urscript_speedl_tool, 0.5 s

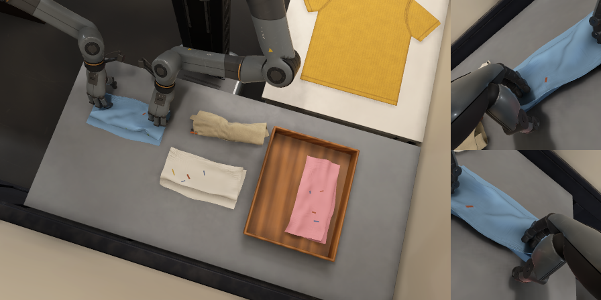R -417 1144 441, 9 99 6, -31 8 -95, 50, tips 17 14 123, 27 79 124, 6 80 124, -16 80 121. L -235 1143 382, -4 99 9, 31 -8 95, 50, tips 17 -13 123, 27 -80 125, 6 -80 125, -16 -80 121. Base. Camera 1165, 0 98 20, 100 0 0

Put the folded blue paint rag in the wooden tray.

speedl(in_tool([0.000, 0.000, 0.000, 0.00, 0.00, 0.00]), a=5) # right
rq_move(123) # right
set_thumb([0.000, 0.000, 0.000]) # right
set_index([0.000, 0.000, 0.000]) # right
set_middle([0.000, 0.000, 0.000]) # right
set_ring([0.000, 0.000, 0.000]) # right
speedl(in_tool([0.000, 0.000, 0.000, 0.00, 0.00, 0.00]), a=5) # left
rq_move(121) # left
set_thumb([0.000, 0.000, 0.000]) # left
set_index([0.000, 0.000, 0.000]) # left
set_middle([0.000, 0.000, 0.000]) # left
set_ring([0.000, 0.000, 0.000]) # left
set_base([-0.019, 0.000, 0.000])
